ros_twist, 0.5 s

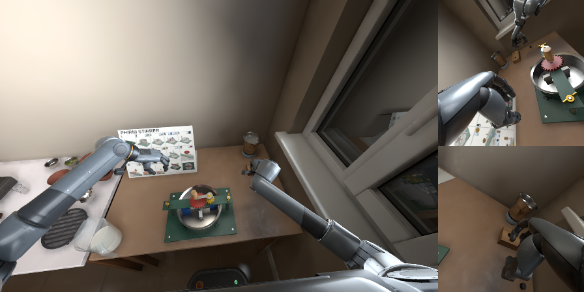R 549 -221 133, 0 1 -100, 98 -20 0, 19, tips 17 22 108, 26 71 109, 6 44 75, -13 40 67. L 533 238 244, 1 -1 -100, -42 91 -1, 33, tips 17 -22 124, 26 -72 125, 6 -72 125, -13 -40 67. Base. Head -4 46. Camera 131 -6 798, 69 -5 -72, -7 -100 0

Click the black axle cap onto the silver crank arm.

right_twist: {linear: {x: -0.033, y: -0.089, z: -0.047}, angular: {x: 0.00, y: 0.00, z: -0.74}}
right_gripper: {position: 0.019}
right_thumb: {thumb_x: 0.000, thumb_y: 0.000, thumb_z: 0.000}
right_index: {index_x: 0.000, index_y: 0.000, index_z: 0.000}
right_middle: {middle_x: 0.000, middle_y: 0.000, middle_z: 0.000}
right_ring: {ring_x: 0.000, ring_y: 0.000, ring_z: 0.000}
left_twist: {linear: {x: 0.000, y: 0.000, z: 0.000}, angular: {x: 0.00, y: 0.00, z: 0.00}}
left_gripper: {position: 0.034}
left_thumb: {thumb_x: 0.000, thumb_y: 0.000, thumb_z: 0.000}
left_index: {index_x: 0.000, index_y: 0.000, index_z: 0.000}
left_middle: {middle_x: 0.000, middle_y: 0.000, middle_z: 0.000}
left_ring: {ring_x: 0.000, ring_y: 0.000, ring_z: 0.000}
cmd_vel: {linear: {x: 0.000, y: 0.000}, angular: {z: 0.000}}
head: {pan: 0.00, tilt: 0.00}
